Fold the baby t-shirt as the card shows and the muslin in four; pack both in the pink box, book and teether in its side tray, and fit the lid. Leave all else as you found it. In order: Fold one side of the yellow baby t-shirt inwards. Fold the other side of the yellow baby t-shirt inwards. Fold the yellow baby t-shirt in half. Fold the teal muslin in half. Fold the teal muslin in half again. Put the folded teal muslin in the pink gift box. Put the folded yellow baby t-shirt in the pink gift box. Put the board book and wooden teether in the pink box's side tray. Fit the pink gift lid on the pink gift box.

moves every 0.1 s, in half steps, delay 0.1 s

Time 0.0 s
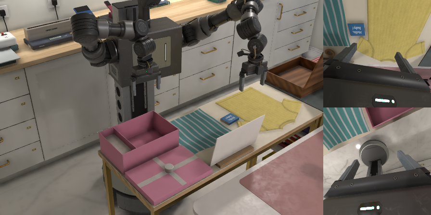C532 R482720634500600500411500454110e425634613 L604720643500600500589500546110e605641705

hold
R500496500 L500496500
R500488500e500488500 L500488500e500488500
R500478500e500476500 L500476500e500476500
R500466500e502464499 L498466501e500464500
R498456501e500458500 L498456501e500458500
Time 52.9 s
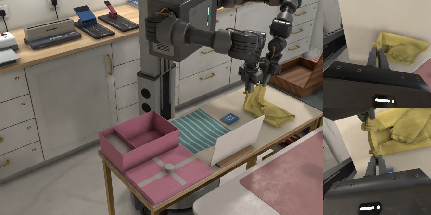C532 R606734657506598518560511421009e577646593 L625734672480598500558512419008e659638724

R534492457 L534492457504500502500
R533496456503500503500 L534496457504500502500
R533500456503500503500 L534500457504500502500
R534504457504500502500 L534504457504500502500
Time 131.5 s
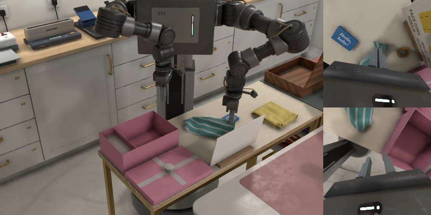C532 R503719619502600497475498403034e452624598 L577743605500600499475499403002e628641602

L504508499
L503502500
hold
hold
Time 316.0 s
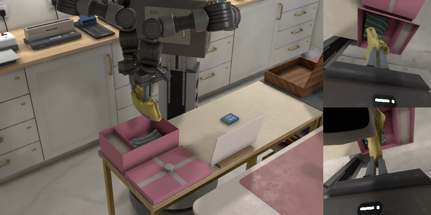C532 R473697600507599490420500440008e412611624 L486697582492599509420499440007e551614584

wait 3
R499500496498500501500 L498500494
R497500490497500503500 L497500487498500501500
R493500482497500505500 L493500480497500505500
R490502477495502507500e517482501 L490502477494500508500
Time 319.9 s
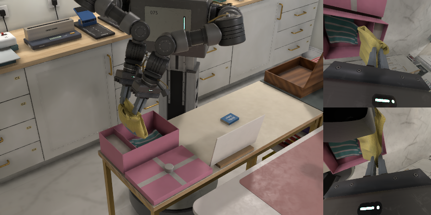C532 R461703582475591466426460446008e432605621 L475703564460591486426460446007e562625579

hold
hold
hold
hold
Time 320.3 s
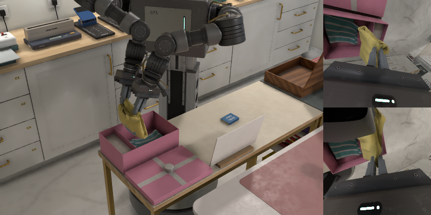C532 R461703582475591466426460446008e432605621 L475703564460591486426460446007e562625579

hold
hold
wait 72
R500504500500500503500 L499504498498500501500
R499510498 L497508497
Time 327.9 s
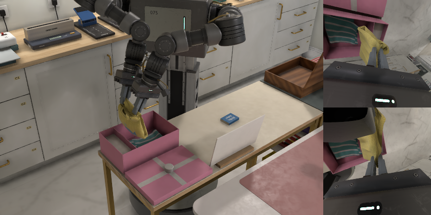C532 R461703582475591466426460446008e432605621 L475703564460591486426459446007e562625579

R497516497498500504500 L497514497498500501500
R496520495 L496518495497500503500
R496524495497500503500 L496526495497500503500
R495528494497500503500 L496530495497500503500
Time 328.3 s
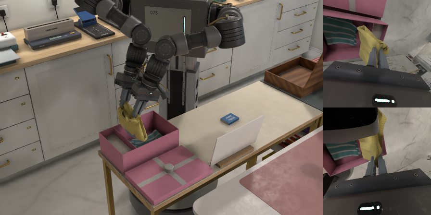C532 R461706581473590466427458446008e433607619 L474706563459590485427458446007e562627579

R496530495497500503500 L495530494497500503500
R496532495498500504500 L495532497497500503500
R496532495498500504500 L495532497498500504500
R495532497497500503500 L497532497497500505500
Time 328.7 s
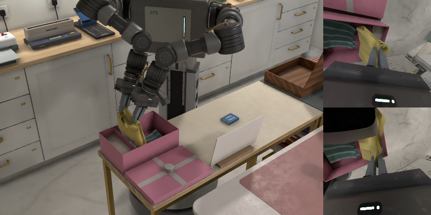C532 R460713580471589464428455447008e435612617 L473713562458589483428456447007e561632578

R495530497497500503500 L499532496e500520497
R496532498497500503500 L496530498497500503500
R496532498 L493530498
R496532498498500501500 L495532497
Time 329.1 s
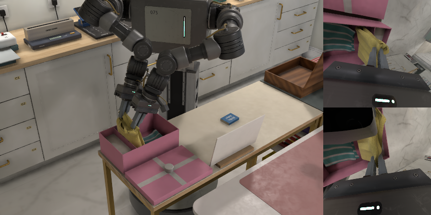C532 R459719579470588463429453448008e436617615 L472719561456588482429453448007e561636577

R495530497 L496532495
R496530495e506520495 L496532495
R497526497 L497526497
R496522498 L496522498
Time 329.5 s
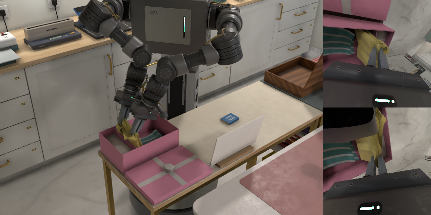C532 R458726578469587462429453448008e436622614 L471726560456588482429453448007e560641577

R497516500 L497516500
R497514500 L497512500
L499506498
hold
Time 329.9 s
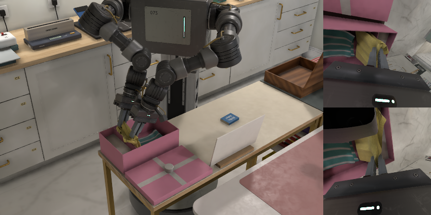C532 R457729578469588463429453448008e437625613 L471729560456588482429453448007e559644577

hold
hold
hold
R504500502 L504500505
R509500508 L511500509501500502500
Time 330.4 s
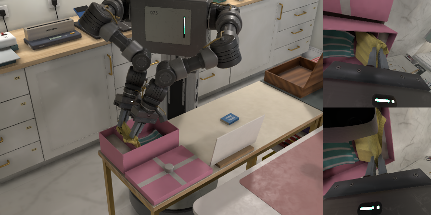C532 R457729578469587462429453448008e437626613 L471729560455588482429453448007e559645577

R516500513 L517502514
R521500516 L521502519
R527502519 L524504519
R527506522 L525504520
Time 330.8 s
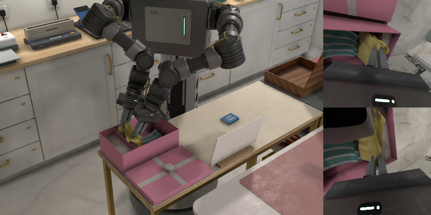C532 R461729581469587462429453448008e439626613 L474729563455587482429453447007e563645577

R527508522 L528508521
R527508522 L528508521e521494497
R528510521 L527510522e521500497
R527512522 L528510521e524504498
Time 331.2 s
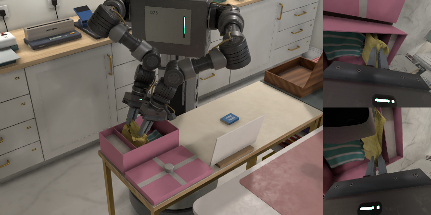C532 R467731585469587462429453448008e444627612 L480731567455587482429453447007e568645576

R527516522 L527516522
R526514518 L526516518
R521516516 L523518517
R517516514 L519516516
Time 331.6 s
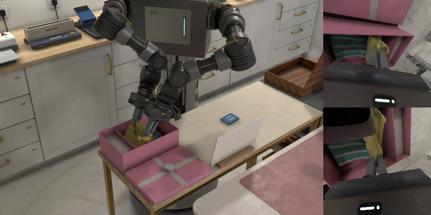C532 R472734589469587462429453448008e450630611 L485734571455587482429453447007e572647576

R513516512 L513514512
R509512508 L509512508
R505506503
hold
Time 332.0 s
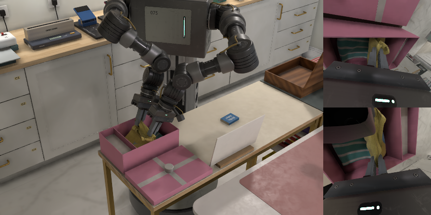C532 R474736591469587462429453448008e454633611 L488737573455587482429453447007e575649576

L500500500
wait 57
R503502503e506496500 L501500502
R504504505502500499500e506498500 L503502503
R505506506 L507506505500500497500
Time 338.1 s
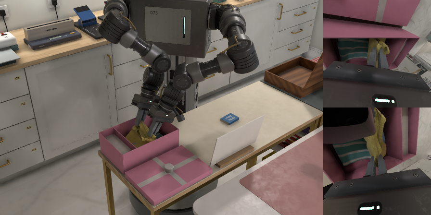C532 R475737591470588462429453448008e454633611 L488737573455588482429453448007e575649576

R505508506502500499500 L507508505
R508510506 L507508505
R508508506500500497500 L507508505502500499500
R508508506502500496500 L508510506503500497500
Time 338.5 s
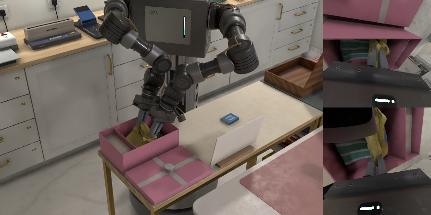C532 R476738592470588463429454447008e455634611 L489738574456588482428454447007e575650576

R505508506 L508510506502500496500
R505510506503500497500 L507510508502500496500
R507510505502500496500 L505510506502500496500
R507510505503500495500 L505510506505500496500
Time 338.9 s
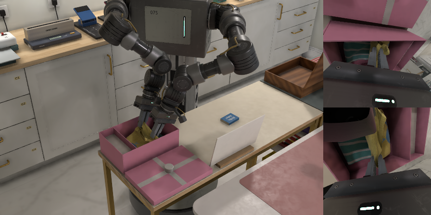C532 R477740593472589465428456446008e455636611 L491740575458589484427456447007e575650576

R507510505503500495500 L507510505505500496500
R505512506505500496500 L507510505503500495500
R505512506505500493500 L507512505505500493500
R505512506506500492500 L505512506506500492500
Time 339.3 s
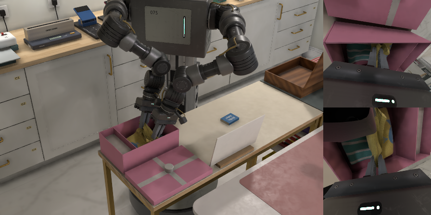C532 R479742594476591467426460445008e453637610 L492742576461591486426460446007e574651576

R504512505508500491500e469518498 L505514506508500491500
R507512505508500491500e462522498 L504514505507500489500
R505512503507500489500e462526498 L504512505507500489500
R505512503507500489500e463522500 L505512503507500489500
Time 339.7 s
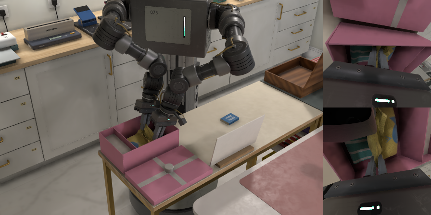C532 R480745595481594471424468444008e447641610 L493745577467594490424467444007e571651576

R504512505508500488500e467518499 L505510503509500489500
R505514506509500489500 L505514506509500489500
R505514506509500489500 L504512505509500489500
R505512503508500488500 L505512503507500489500
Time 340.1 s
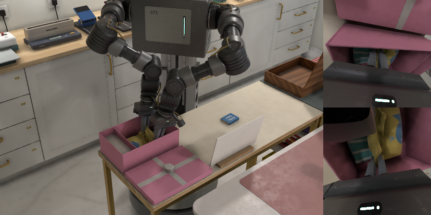C532 R481748596488596476422476442008e441644610 L494748578474596496422476442007e567651577

R504510502507500489500 L505510503507500489500
R501506502505500493500 L503506503505500493500
hold
hold
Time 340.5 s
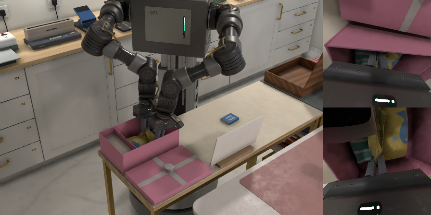C532 R482750596495598481421484441008e436646611 L495749578480598500421484441007e563652577

hold
L500500500
hold
R500500500500500500522 L500500500500500500523
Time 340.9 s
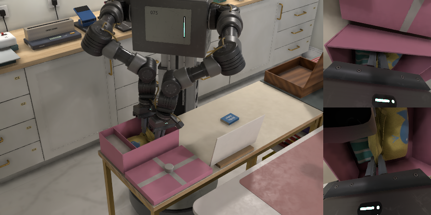C532 R482750596495598481421485441008e436646611 L495750578480598500421484441007e563652577

hold
hold
hold
hold
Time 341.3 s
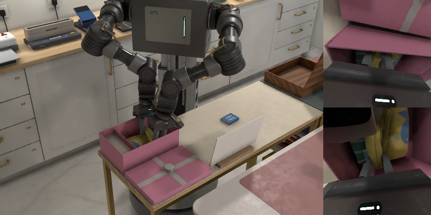C532 R482750596495598481421484441030e436646611 L495750578480598500421484441030e563652577

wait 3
R501498502 L501500502502500499500
R505496506502500499500 L504498505503500497500
R509494508503500495500 L508496506503500495500
R511492507503500495500 L509492508503500495500
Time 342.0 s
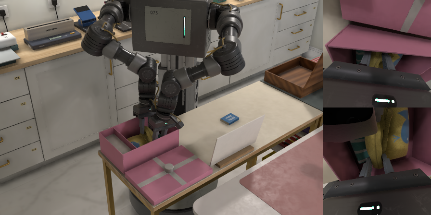C532 R482749597495598481421485441030e436646611 L495750579481598501420485441030e562652577

R507486505503500495500 L508486506
R504478505 L505478503503500497500
R503472503503500497500 L504472502503500497500e497474497
R504468502 L503468503e497466500
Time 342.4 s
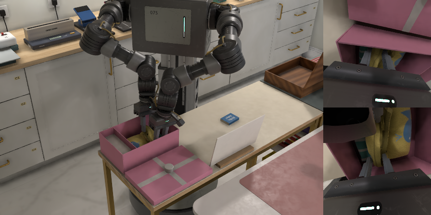C532 R484747598499599483420489441030e434645611 L497747580484599503420489441030e562649577

R501468502503500497500 L503468503502500496500e499472498
R501468502 L501466502e500478500
R500472503502500499500 L500472500e500478500
R500466497500500497500 L497466497502500499500e494470502
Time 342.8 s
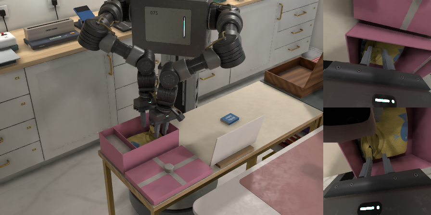C532 R484741598500599485420491441030e432641611 L498741580486599505420491441030e562644577

R497470497 L499472498503500497500e496478501
R495472497503500497500 L496470498503500497500
R495472497503500497500 L493472495
R495476497 L493476495500500497500
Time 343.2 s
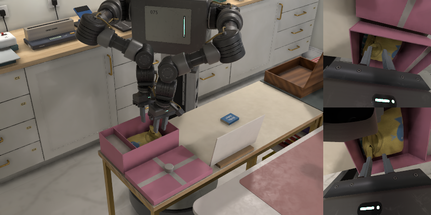C532 R484734598502599486420493441030e430635612 L497734580487599506420493441030e561639577

R495480497502500499500 L495480497500500497500
R495484497 L496484498502500499500
R497490497 L496490498
R499494498
